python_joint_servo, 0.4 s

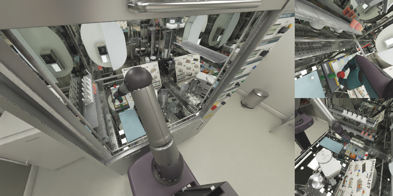R joints -6 42 -1 90 40 15 -66, 662 90 131, 8 -14 -99, 85 53 -1, 9, tips 15 30 124, 15 63 125, 7 45 63, -10 43 56, -22 42 51. Torso joints 747. Base. Camera 17 121 784, 63 -29 -72, -42 -91 0
arm.servo_j([-0.109, 0.735, -0.024, 1.562, 0.706, 0.256, -1.152])
arm.gripper.move(0.009)
arm.move_thumb(0.015, 0.030, 0.124)
arm.move_index(0.015, 0.063, 0.125)
arm.move_middle(0.007, 0.045, 0.063)
arm.move_ring(-0.010, 0.043, 0.056)
arm.move_little(-0.022, 0.042, 0.051)
torso.move(0.747)
base.move(0.000, 0.000, 0.000)

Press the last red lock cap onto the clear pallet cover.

arm.servo_j([-0.148, 0.765, -0.076, 1.514, 0.699, 0.266, -1.098])
arm.gripper.move(0.000)
arm.move_thumb(0.017, 0.050, 0.118)
arm.move_index(0.019, 0.044, 0.118)
arm.move_middle(0.007, 0.044, 0.063)
arm.move_ring(-0.011, 0.043, 0.056)
arm.move_little(-0.021, 0.042, 0.051)
